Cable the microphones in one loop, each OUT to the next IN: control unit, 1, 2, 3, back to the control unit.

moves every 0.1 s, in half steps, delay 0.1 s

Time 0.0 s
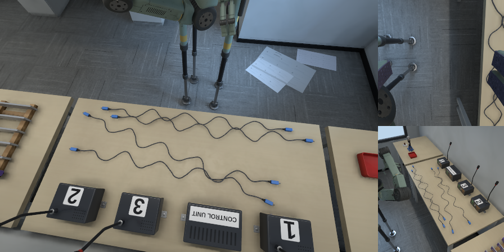C568 R534606390526596491483495402120e437587405

hold
B505502504
B517506516
B532511530
B544516542
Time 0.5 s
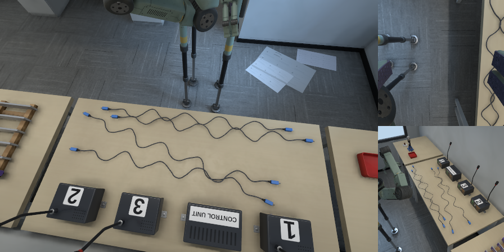C568 R537606387526596491486495401120e439587400

B550518547
B548517545
B538513535
B523508522
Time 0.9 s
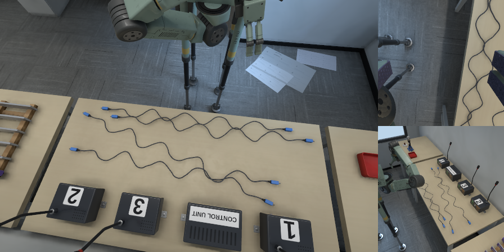C568 R551606367527596495498495400120e452587370

hold
hold
hold
hold
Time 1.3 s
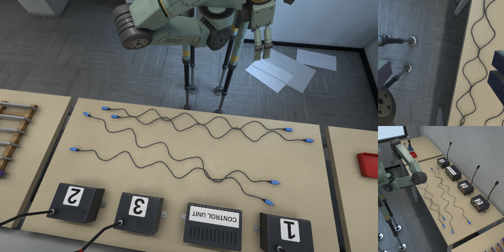C568 R554606365527596495501495400120e457587361

hold
hold
hold
R504498492501500497500
R512492475505498489500
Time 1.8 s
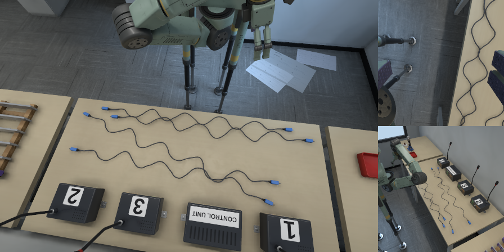C568 R554606364527596495501495400120e457587361

R526486446508496477500e493532483
R535484407510496466500e488550476
R539488371511500456500e488568469
R537500336509502450500e489586464
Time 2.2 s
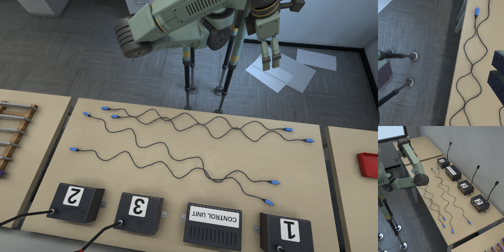C568 R560603351543590502503501400120e456593358

R532524300507508447500e493602461
R519558282503512452500e498606465
R508598273498518458500e501610470
R498632290494520470500e506604477
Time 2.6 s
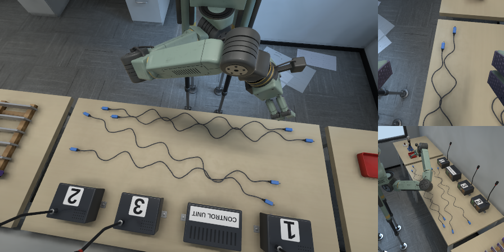C568 R565611310572569504500506400120e455612349

R491658312492522479500
R488664350492518488500e514590485
R489650389492516496500e509570496
R490618426493512500500e508544497
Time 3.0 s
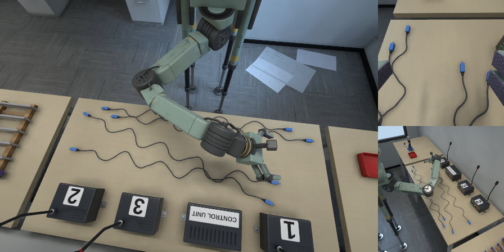C568 R564642274580559492488503401120e458633344

R493576459494508502500
R496532483
hold
hold
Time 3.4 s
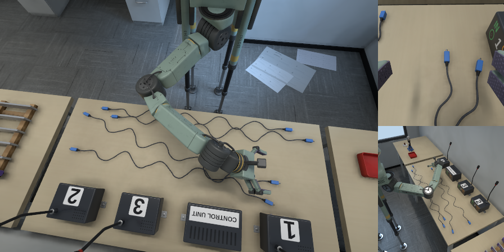C568 R563655267580559487484500401120e460640343

hold
hold
R498506497500500500460
R495514493500500500460
R496518491500500500460
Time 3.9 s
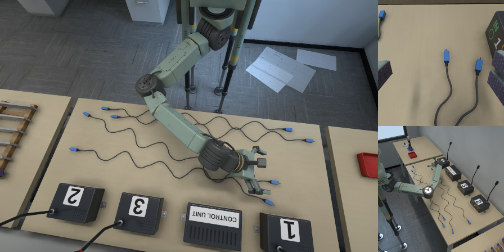C568 R563655267580559487484500401120e460640344

R496518491500500500460
R496518491500500500460
R496518491500500500460
R497518492500500500460
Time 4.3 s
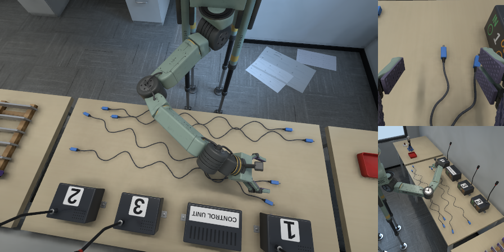C568 R562659265580559487484500401090e460642343

R497518492500500500460
R497518492500500500460
R496518491500500500464
R496518491
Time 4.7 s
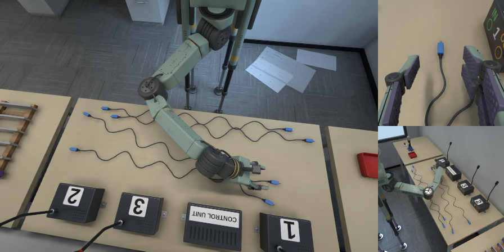C568 R561663263580559487484500401054e461644343

R496516491
R497516492
R497516492
R497510495
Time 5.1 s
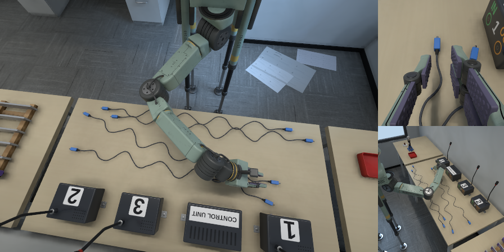C568 R560667261580559487484500401027e462646343

hold
R500500500
hold
R504502499
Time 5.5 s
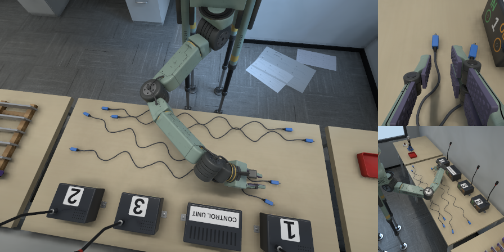C568 R560668260580559487484500401027e462647343

R520506501
R540512501
R551516504
R553518502
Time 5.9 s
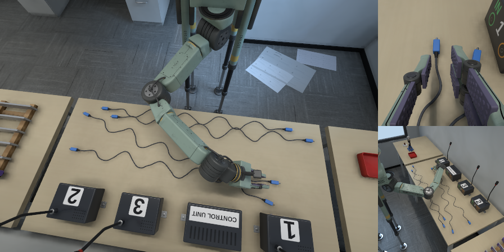C568 R565669261580559487484500401027e464647341

R550520502
R546522500
R540528499
R534532500
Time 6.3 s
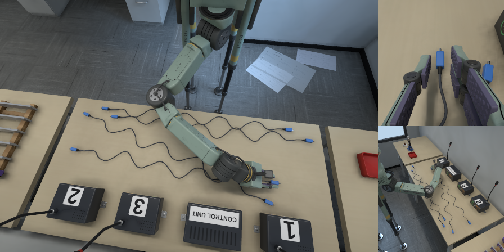C568 R575674261580559487484500401027e468648338

R522530500
R513526498
R507520500
R503514501
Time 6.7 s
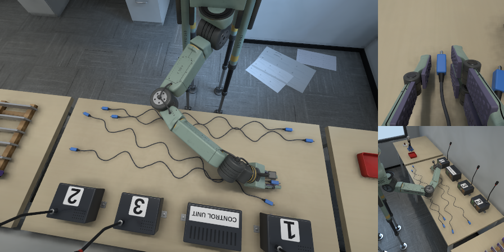C568 R580680261580559487484500401027e471651336

hold
hold
R500506500
R500502500501500502474
hold
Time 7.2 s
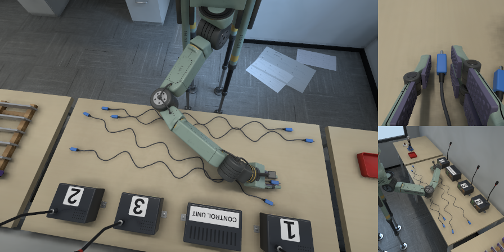C568 R580680261580559487484499401027e471652336

hold
R501502502
hold
hold
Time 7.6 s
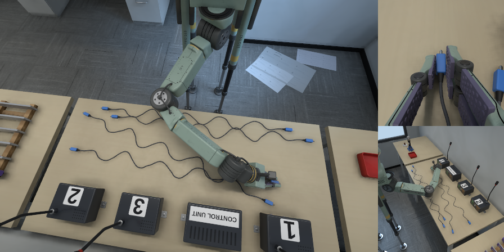C568 R580680260580559487484500401014e471651336

hold
hold
R498476501500504500500
R491452501500510500500
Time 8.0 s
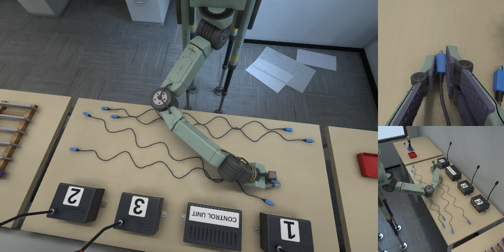C568 R580680261580559487484500401013e472651336

R468434503500520500500
R443434505500530500500
R420444507500534500500
R406458512500534500500
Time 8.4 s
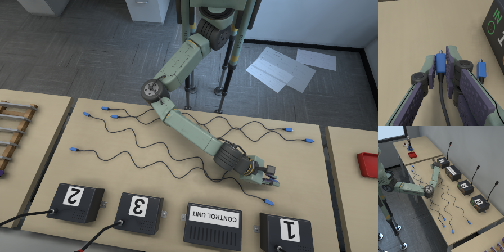C568 R572667261576559473467499405013e464643340

R395470514502534499500
R394478512502534499500
R391484512500534500500
R391490512500534500500
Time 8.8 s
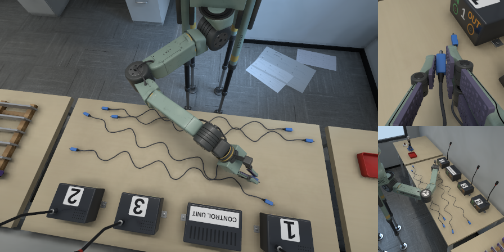C568 R551661264568559456445500416013e449635355

R390496513500536500500
R391500512500534500500
R390504513501534502500
R389506511501536502500
